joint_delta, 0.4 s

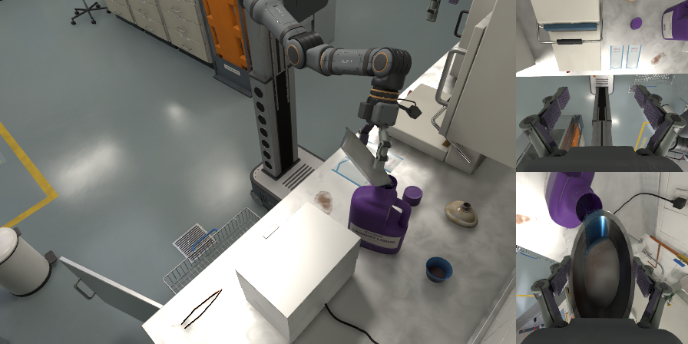R joints 68 14 45 -22 -94 -70, 703 -463 1243, 20 -51 -84, 75 -47 46, 93. L joints 110 -22 3 8 -112 24, 610 -19 1404, -1 0 -100, 0 -100 0, 106. Torso joints 896. Camera 1003 -1028 1926, -53 40 -75, 70 71 -11

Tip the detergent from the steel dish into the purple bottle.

R436447580356544391490 L503500495501502500500
